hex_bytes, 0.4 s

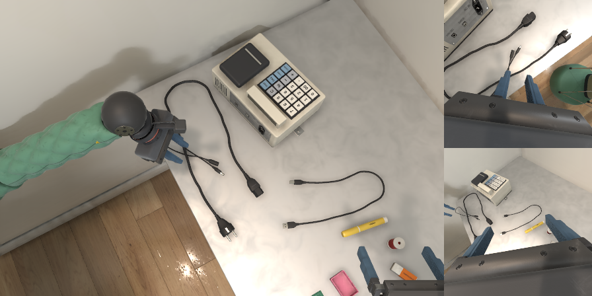R 311 723 30, -2 64 77, 100 4 0, 110. L -106 886 277, 43 90 -10, -32 5 -94, 31. Camera 1005, 0 95 31, 100 0 0

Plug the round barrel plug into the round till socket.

8037FD80880080080000095974DB335FA7ECACCB6D
